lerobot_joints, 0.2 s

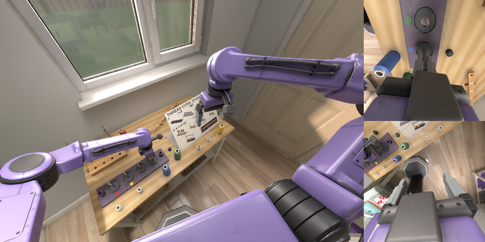R joints 157 56 44 122 -22 -104 84, 391 -231 429, 0 0 -100, 0 -100 0, 94. L joints 84 20 66 86 -73 -75 -170, 487 54 87, 0 0 -100, 98 18 0, 11. Torso joints 830. Base. Camera 125 -25 783, 62 -20 -76, -31 -95 0
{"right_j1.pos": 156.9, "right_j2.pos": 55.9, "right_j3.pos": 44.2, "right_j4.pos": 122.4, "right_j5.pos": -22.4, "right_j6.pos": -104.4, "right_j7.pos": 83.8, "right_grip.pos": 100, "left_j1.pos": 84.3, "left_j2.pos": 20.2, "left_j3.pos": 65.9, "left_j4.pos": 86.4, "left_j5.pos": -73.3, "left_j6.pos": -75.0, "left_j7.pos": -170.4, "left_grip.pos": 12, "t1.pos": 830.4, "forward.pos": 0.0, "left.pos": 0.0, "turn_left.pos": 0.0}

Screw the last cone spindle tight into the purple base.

{"right_j1.pos": 157.0, "right_j2.pos": 55.9, "right_j3.pos": 44.2, "right_j4.pos": 122.5, "right_j5.pos": -22.4, "right_j6.pos": -104.4, "right_j7.pos": 83.8, "right_grip.pos": 100, "left_j1.pos": 84.3, "left_j2.pos": 20.2, "left_j3.pos": 65.9, "left_j4.pos": 86.3, "left_j5.pos": -73.2, "left_j6.pos": -75.0, "left_j7.pos": -170.5, "left_grip.pos": 24, "t1.pos": 830.3, "forward.pos": 0.0, "left.pos": 0.0, "turn_left.pos": 0.0}
